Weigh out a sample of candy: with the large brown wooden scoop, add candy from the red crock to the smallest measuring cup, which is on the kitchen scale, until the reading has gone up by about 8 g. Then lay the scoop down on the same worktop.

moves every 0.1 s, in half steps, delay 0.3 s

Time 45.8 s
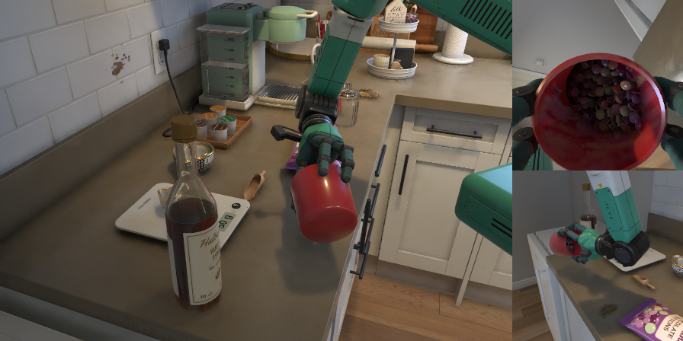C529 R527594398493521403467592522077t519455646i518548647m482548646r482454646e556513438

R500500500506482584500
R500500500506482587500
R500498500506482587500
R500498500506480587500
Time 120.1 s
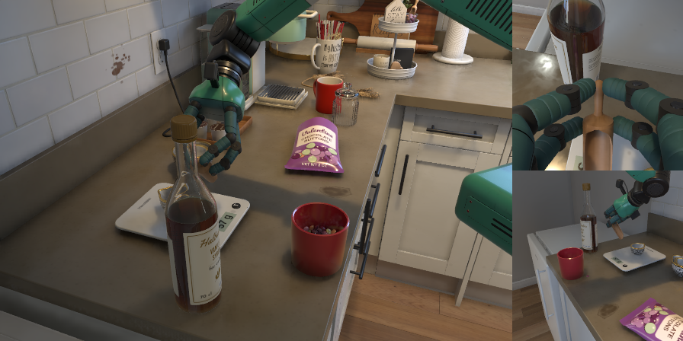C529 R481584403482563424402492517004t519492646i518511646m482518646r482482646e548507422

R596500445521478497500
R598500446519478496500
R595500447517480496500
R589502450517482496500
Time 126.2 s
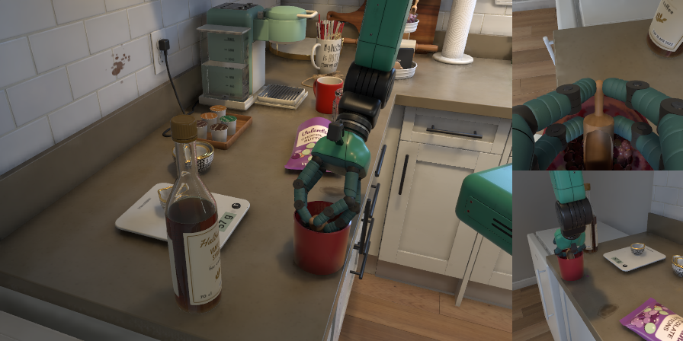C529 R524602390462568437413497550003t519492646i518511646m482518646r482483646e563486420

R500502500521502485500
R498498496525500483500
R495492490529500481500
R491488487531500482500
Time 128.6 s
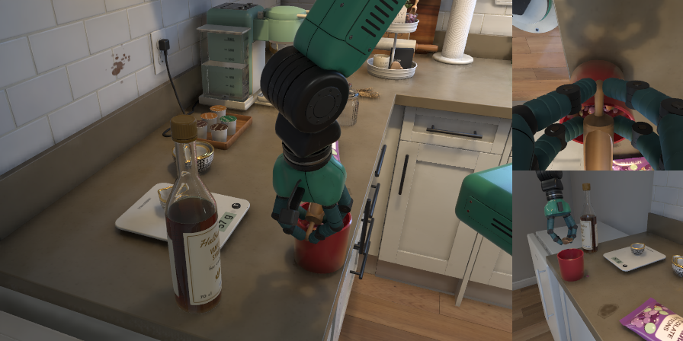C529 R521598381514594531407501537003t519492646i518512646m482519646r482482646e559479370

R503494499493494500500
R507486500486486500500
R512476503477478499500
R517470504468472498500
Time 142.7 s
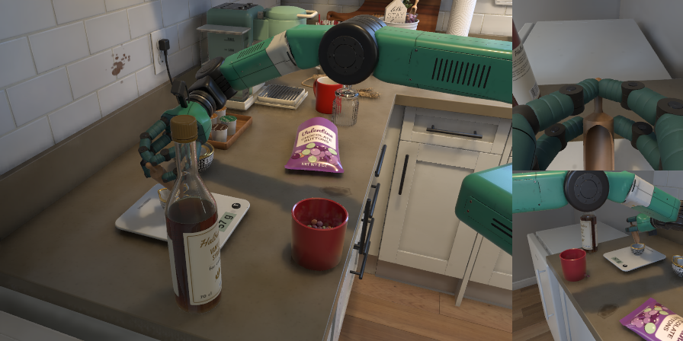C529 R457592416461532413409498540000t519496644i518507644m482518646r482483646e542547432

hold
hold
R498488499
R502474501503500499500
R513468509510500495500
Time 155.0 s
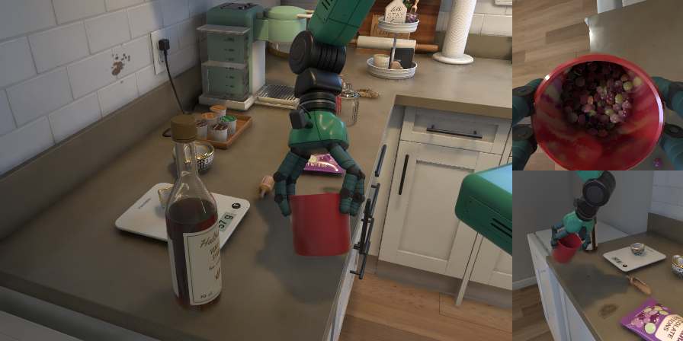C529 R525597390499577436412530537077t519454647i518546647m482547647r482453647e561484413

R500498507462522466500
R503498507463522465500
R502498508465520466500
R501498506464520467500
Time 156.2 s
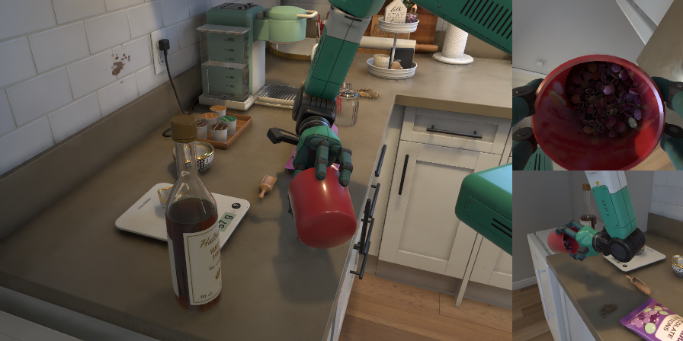C529 R525594393493521402468592522077t519454646i518547646m482547647r482453647e554512435

R500500500501492539500
R500498500504486562500
R503498499504484579500
R501498498506482584500
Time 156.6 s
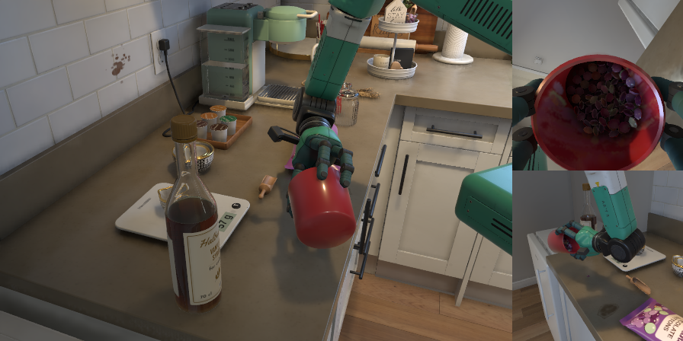C529 R525594393493520402459589521077t519454646i518547646m482547647r482453647e554512436

R500498500506482587500
R499498502506482587500
R502498501506482587500
R502498501506482587500
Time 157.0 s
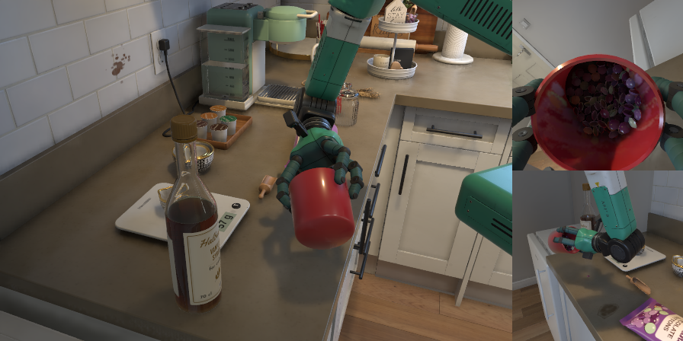C529 R525594393493520402421558518077t519454646i518547647m482547647r482453646e554512436

R500498500506482587500
R500500500506482587500
R500500500506482584500
R500498500504484569500
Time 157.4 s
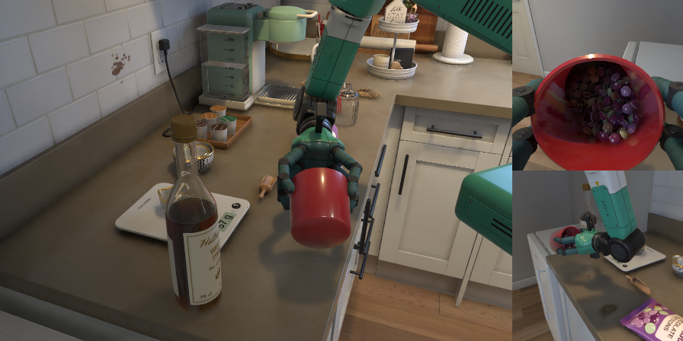C529 R525593393493521402401489505077t519454646i518546647m482547647r482453646e554512435

R500498500502488549500
R500498500502494527500
hold
R500498500499500502500
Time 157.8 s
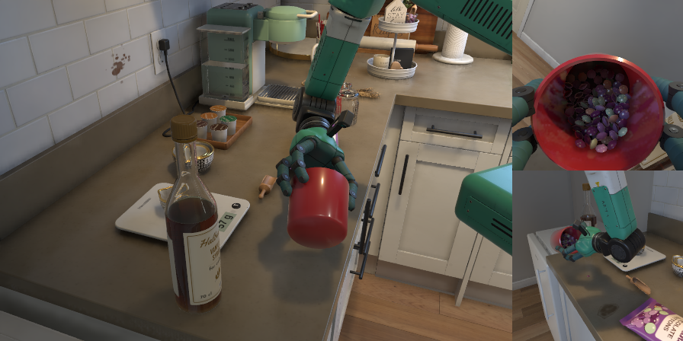C529 R525593393493520402421439493077t519454646i518546647m482547647r482453646e554512436

hold
hold
hold
hold
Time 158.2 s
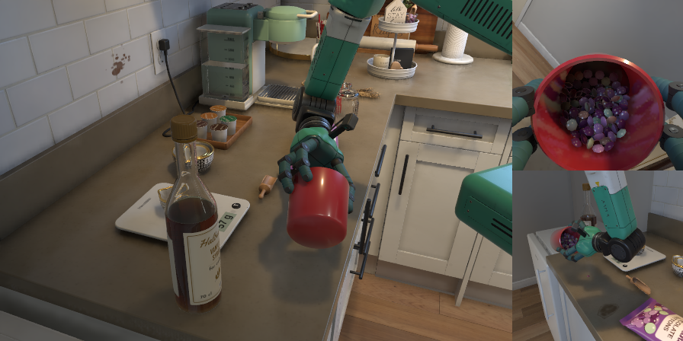C529 R525593393493520402427433491077t519454646i518546647m482547647r482453646e554512435

hold
R501498498505504496500
R502498497510506488500t499517499i501472496m501474497r501527497
R502498497521510475500i501472496m501474497r501527497
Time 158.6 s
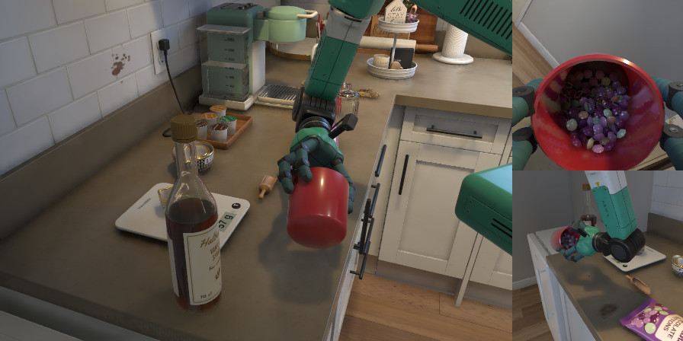C529 R525593393493520402427433491077t519454646i518546647m482547647r482453646e554512435

R502498494529516466500i501472496m501474497r501527497
R502498494534518462500i501472496m501474497r501527497
R502498494534518462500i501472496m501474497r501527497
R500500493534518462500i501472496m501474497r501527497
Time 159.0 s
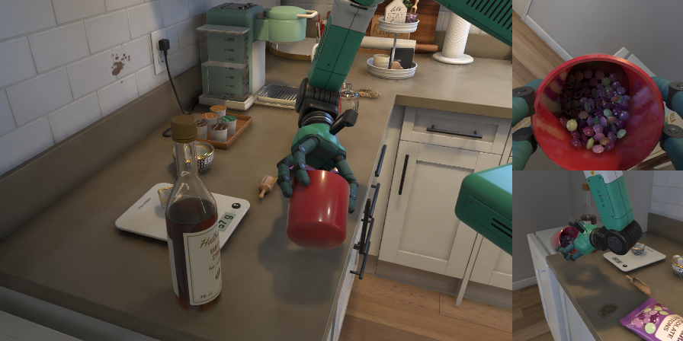C529 R525594393491532406418444489077t519454647i518546647m482547647r482453646e555507433

R499502490534518465500i501472496m501474497r501527497
R499504490537518471500i501472496m501474497r501527497
R499506490538518477500i501472496m501474497r501527497
R499510490538516481500i501472496m501474497r501527497
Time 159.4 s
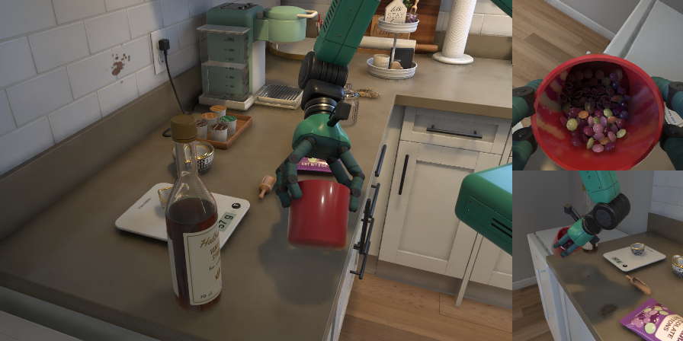C529 R525595392492558419404472490077t519454647i518546647m482547647r482453646e559493425

R499512490539516484500i501472496m501474497r501527497
R499514487540514485500i501472496m501474497r501527497
R499514487542514486500i501472496m501474497r501527497
R500514488537512490500i501472496m501474497r501527497
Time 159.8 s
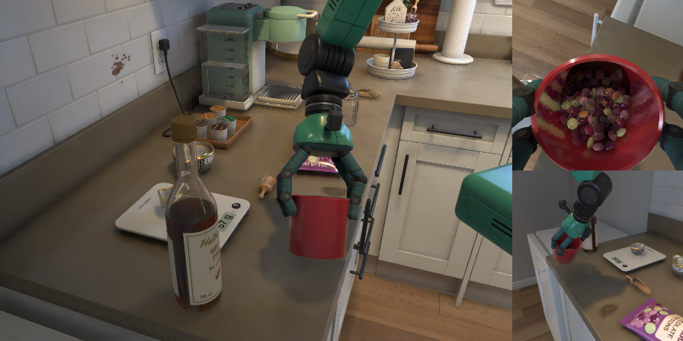C529 R525598390494579439401490497077t519454647i518546647m482547647r482453647e562483413

R499514490530508493500i501472496m501474497r501527497
R498518492527504496500i501472496m501474497r501527497
R498518492525502497500i501472496m501474497r501527497
R500520493523500498500i501472496m501474497r501527497
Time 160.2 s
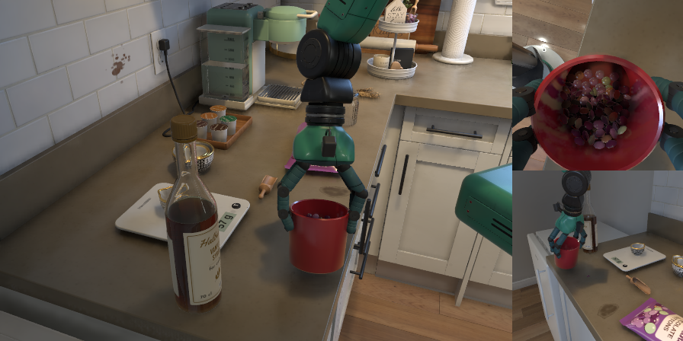C529 R525602388497593465400498506077t519454647i518546647m482547647r482453647e563478401

R500518493520500498500i501472496m501474497r501527497
R500518496i501472496m501474497r501527497
R501514498504500500500i501472496m501474497r501527497
R501508503i501472496m501474497r501527497
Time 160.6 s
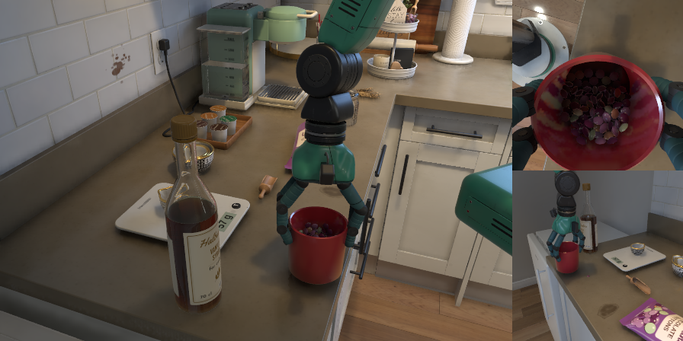C529 R525607387498598482400499506077t519454647i518546647m482547647r482453647e561478393

Ri501472496m501474497r501527497
R500498500i501472496m501474497r501527497
Ri501472496m501474497r501527497
Ri501472496m501474497r501527497
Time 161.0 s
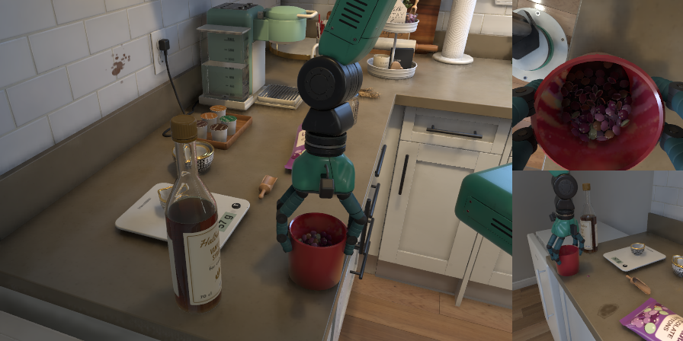C529 R525610387498599485400499507077t519454647i518546647m482547647r482453647e559480391

Ri501472496m501474497r501527497
Ri501472496m501474497r501527497
Ri501472496m501474497r501527497
Ri501472496m501474497r501527497
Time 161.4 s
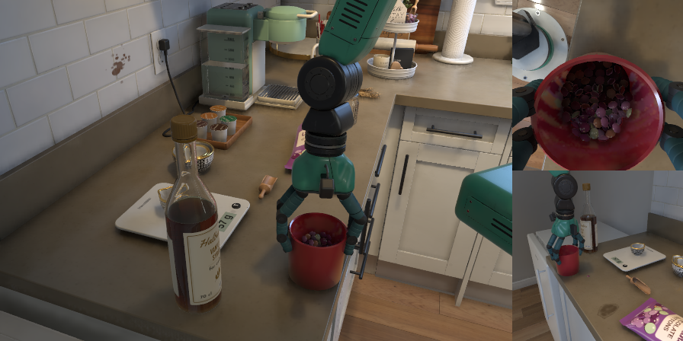C529 R525610387498599485400499507077t519454647i518546647m482547647r482453647e559480391

R500500500t500512499i501480498m501481498r501519498
Rt500503500i500494500m500494500r500506500
R500500500t500499500i500501500m500501500r500499500
Rt500497500i500503500m500503500r500497500
Rt500495500i500505500m500505500r500495500
Rt500481500i500518500m500518500r500482500
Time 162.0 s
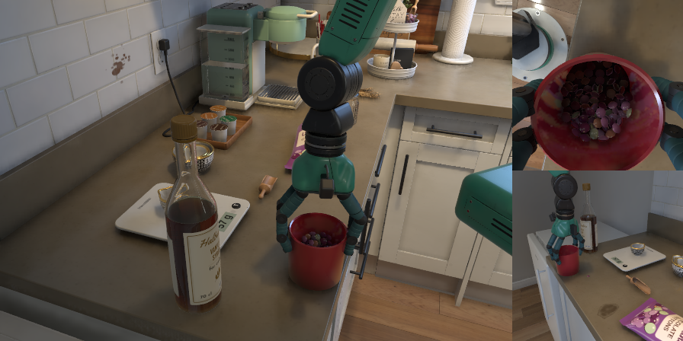C529 R525610387498599485400499507079t519453647i518547647m482548647r482452646e559480391

Rt500483500i500518500m500516500r500484500
Ri500512500m500511500r500489500
Rt500498500i500503500r500498500
Ri500499500
Rm500499500
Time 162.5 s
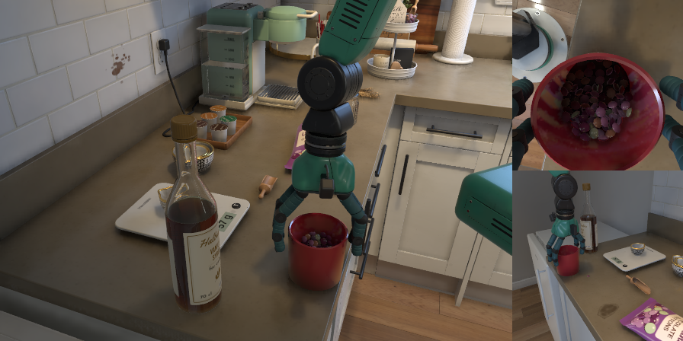C529 R525610387498599485400499507110t519437647i518562647m482563647r482437647e559480391

hold
hold
hold
R500492500
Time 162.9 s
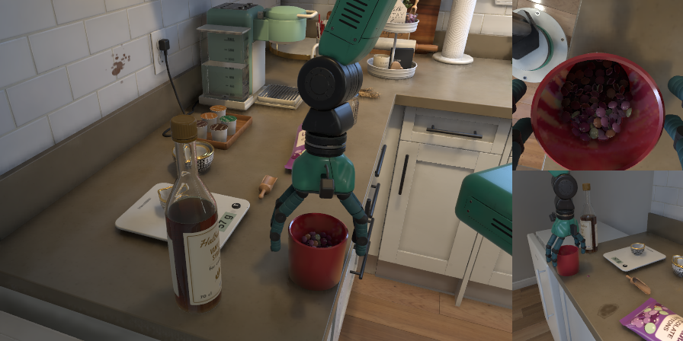C529 R525610387498599485400499507115t519434647i518565647m482565647r482435647e559480391

R501480503
R501462506
R502448508
R501440510
R501442510
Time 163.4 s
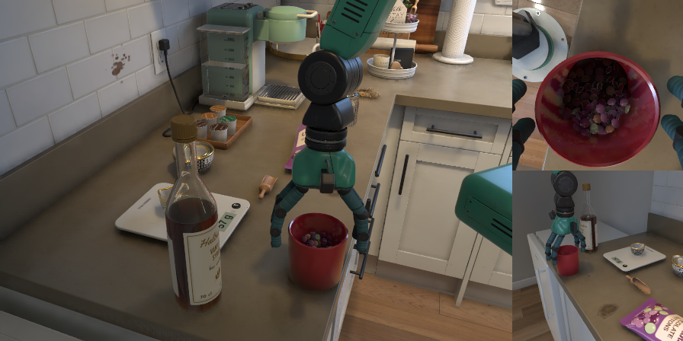C529 R525607387498599485400499507114t519434647i518565647m482565647r482435647e560478391

R501458506
R501474503
R499488502
hold
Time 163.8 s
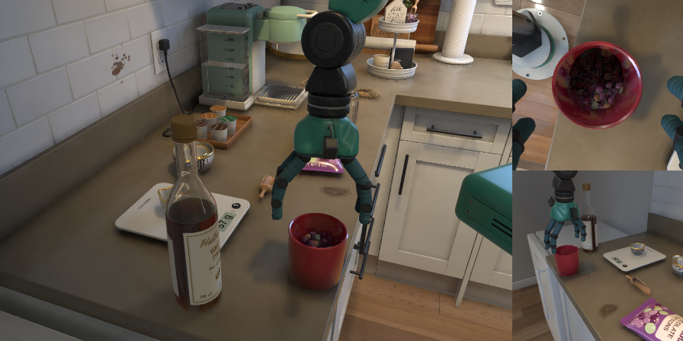C529 R525595389498599485400499507114t519434647i518565647m482565647r482435647e568472391

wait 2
Rm500501500r500499500
Rt500498500i500503500m500503500r500497500
Rt500495500i500506500m500506500r500494500
Rt500493500i500508500m500507500r500493500
Rt500494500i500506500m500506500r500494500
hold
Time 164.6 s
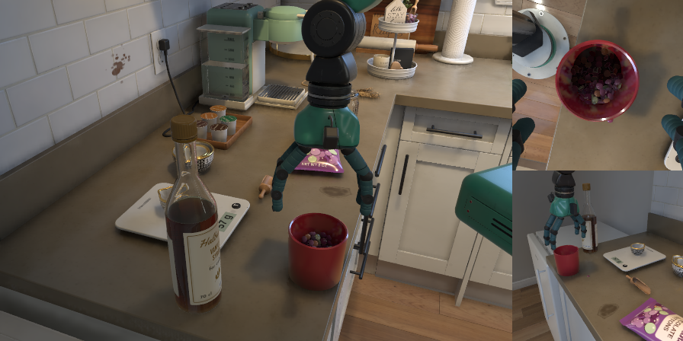C529 R525593389498599485400499507115t519434647i518565647m482566647r482434647e571470390

hold
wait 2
R501500503500508500500t500512500i500488500m500488500r500512500
R500500504501518498500
R498500506503534499500t500510499i500490499m500490499r500511499
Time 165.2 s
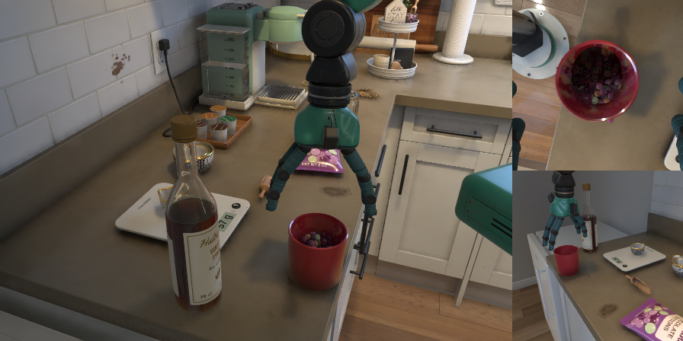C529 R525593389498599485400499507126t519426647i518574647m482574647r482426647e571470390

R499502509503546499500t500506499i500491499m500491499r500510499
R501502510503550499500t500506500i500489500m500490500r500511500
R500504512501552498500t500505500i500488500m500489500r500512500
R498504511501552498500t500506500i500488500m500488500r500512500
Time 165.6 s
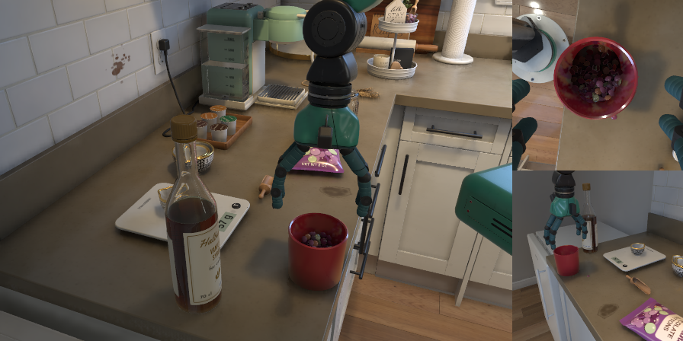C529 R525593390497599487402499520108t519438647i518562647m482562647r482438647e571470390

R498502511503552499500t500507500i500489496m500489497r500512496
R498502511504552498500t500508500i500488492m500488493r500512491
R498502511502552497500t500508500i500487485m500488487r500514485
R498502511501552498500t500509497i500488487m500488486r500511487
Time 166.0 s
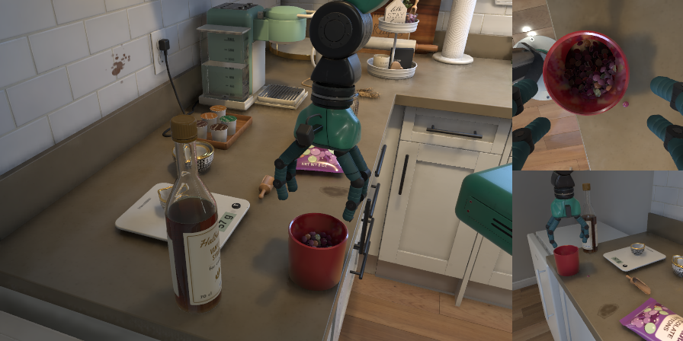C529 R524593393493599490417500555089t519445647i518549647m482550647r482451647e572469391

R498502511501552498500t500509493i500490491m500489490r500510492
R500502512501552498500t500509490i500490497m500490496r500510498
R498504511501554498500t500512487i500494500m500490499r500505500
R498504511502554497500t500511490i500495500m500495500r500505500
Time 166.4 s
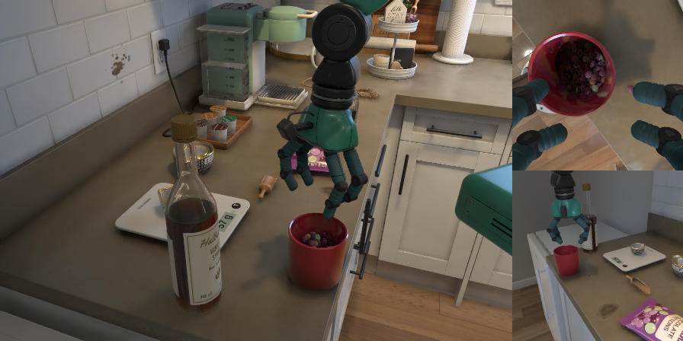C529 R524594395492599494444500583062t519455646i518532634m482534635r482468633e572469390

R498502511502552497500t500509494i500495500m500495500r500504500
R498502511499552497500t500506498
R498502511499552497500t500505500
R497502512499552497500t500504500i500500499m500499500
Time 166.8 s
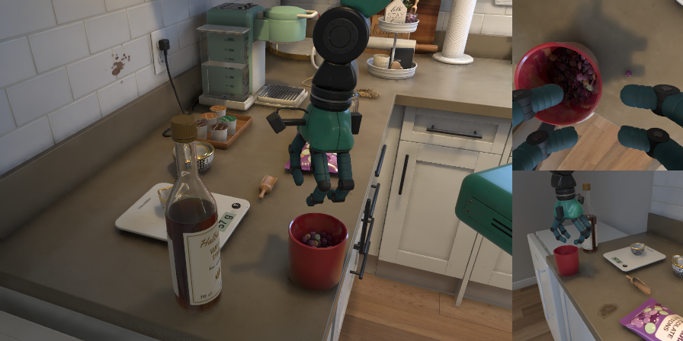C529 R524594397492600499480500598039t519469633i518524631m482523631r482476631e571470390

R497502512499552497500t500505499i500497498m500496498r500504498
R498502511499554497500t500504500i500500501m500500499r500501500
R498502511499552497500t500503499i500495499m500495498r500505498
R497504512499552497500t500501501i500501501m500502501r500499501
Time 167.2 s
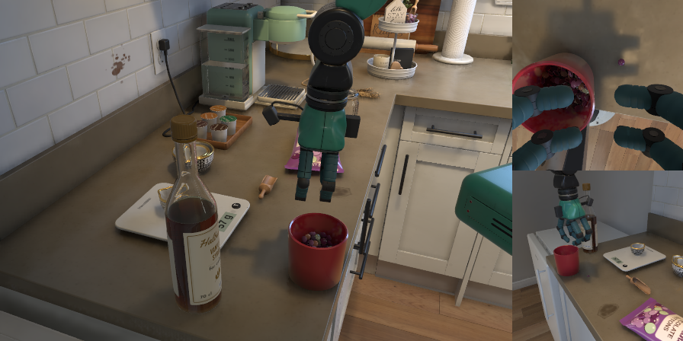C529 R523595400494600501518500598028t519476631i518520630m482520631r482479631e570471391

R499504513498552499500
R497502512498554499500r500497501
R498500511498552499500
R498502511498552499500
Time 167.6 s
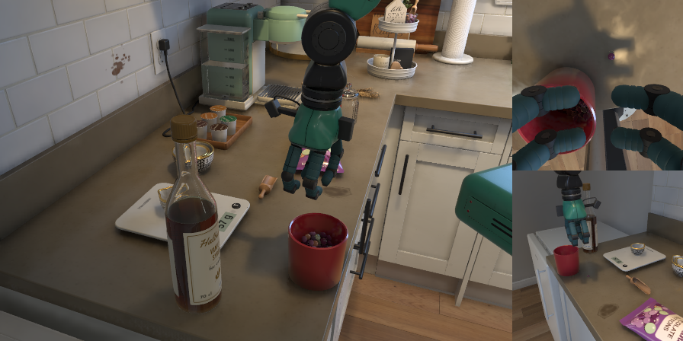C529 R523595402497600502554500584021t519480630i518518630m482517629r482483630e569472392

R500504512498552499500
R499504513498552499500
R497506512498550499500
R497520508498542499500
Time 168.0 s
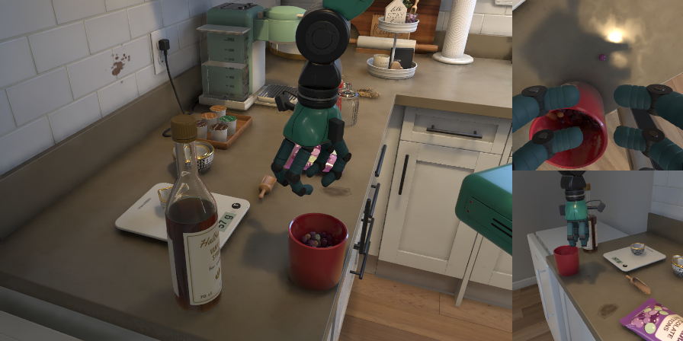C529 R522596405499600502582500557024t519480631i518520630m482520630r482480631e568473394

R498540506498532499500
R500556504
R501562503500506500500
R500550500
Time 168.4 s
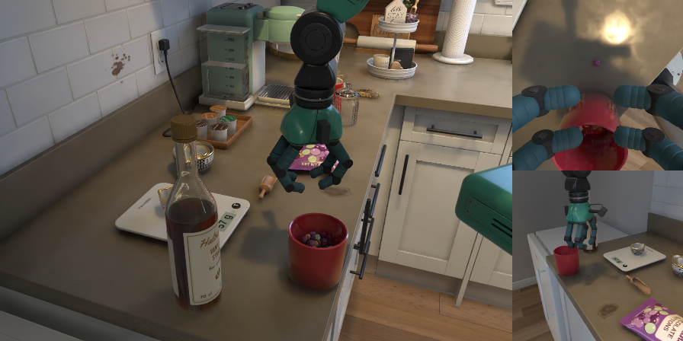C529 R522598407500600501597500524024t519480631i518520630m482520630r482480631e566474396

R501536498
R500518500
hold
R500500500
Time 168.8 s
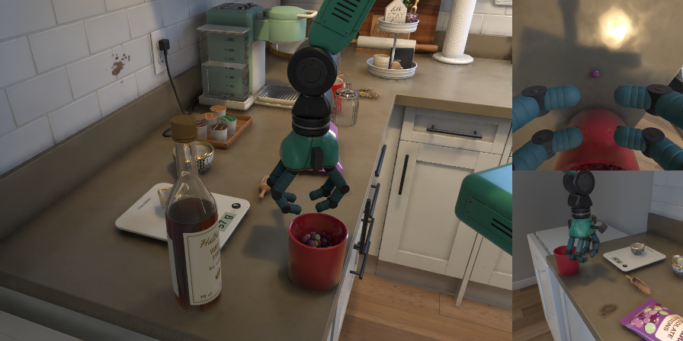C529 R522610408500600500599500516024t519480631i518520630m482520630r482480631e558481398

hold
R500502500
R498508506
R497520512
R493532522
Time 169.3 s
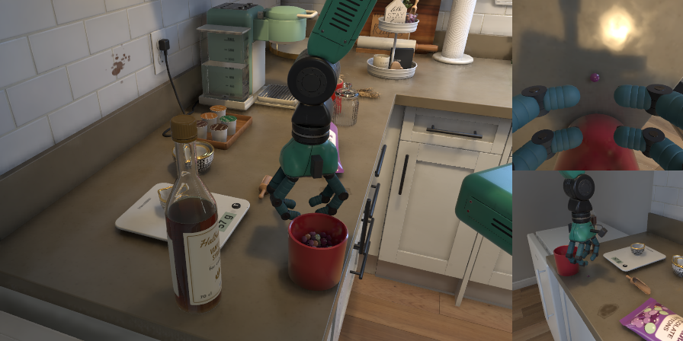C529 R522612408500600500599500517024t519480631i518520630m482520630r482480631e557483398

R491540525
R493540522
R496532514
R498526506
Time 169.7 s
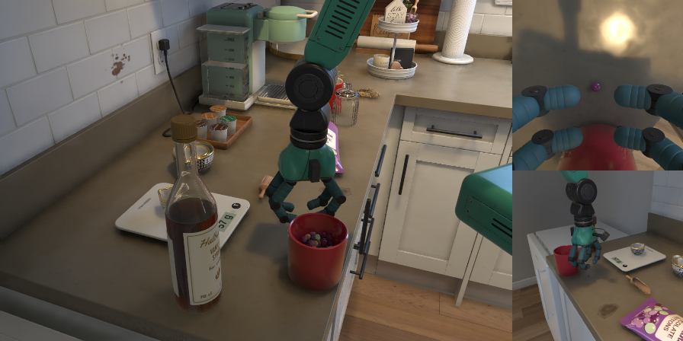C529 R521616410500600500599500517024t519480631i518520630m482520630r482480631e554486401

R501524503
R499522502
R500518500
R500510500
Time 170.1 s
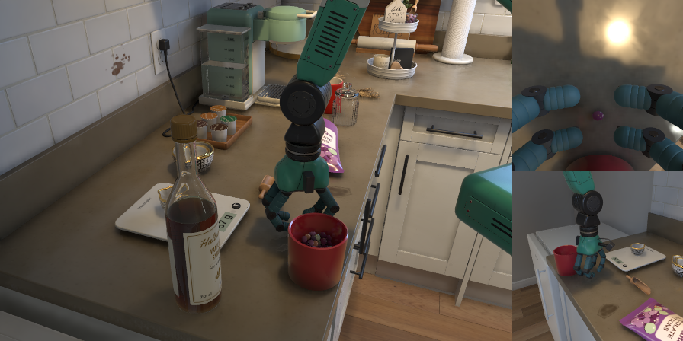C529 R520623414500600500599500517024t519480631i518520630m482520630r482480631e550492404

hold
hold
hold
R500504500
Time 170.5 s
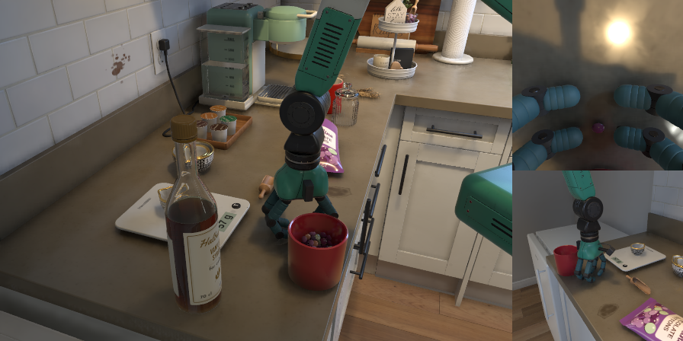C529 R520627414500600500599500517024t519480631i518520630m482520630r482480631e548495405

R500506500498498499500
R500508500
R500506500
hold
Rt500499500
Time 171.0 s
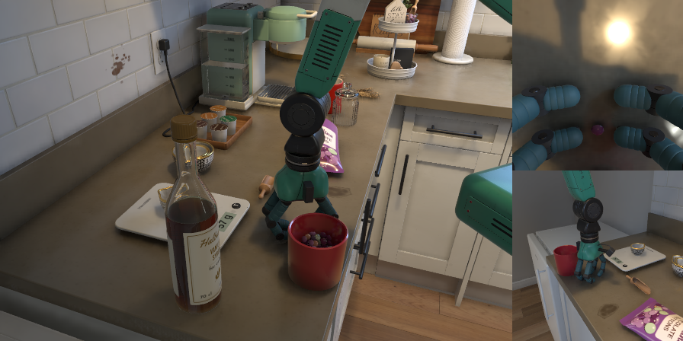C529 R520628414500600500598500517024t519480631i518520630m482520630r482480631e548495405

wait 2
R500502500t500505500i500495500m500495500r500505500
R500504500
hold
Rt500503500i500495500m500495500r500505500
Rm500495500r500505500
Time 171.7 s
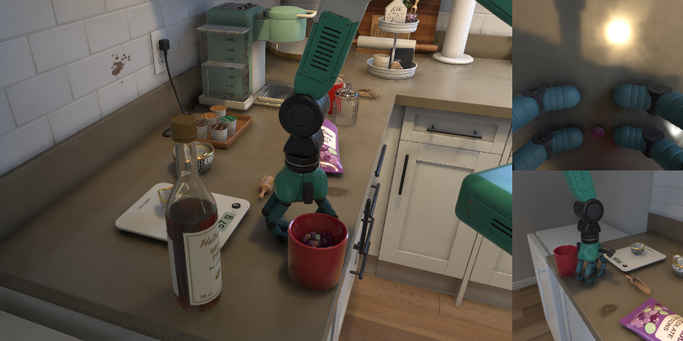C529 R520628414500600500598500518023t519481630i518519630m482520630r482480630e548496405

Rt500502500i500496500
Rt500503501i500496501m500496501r500504501
Rt500503501i500496501m500496501r500504501
Rt500503500i500496500m500495500r500505500
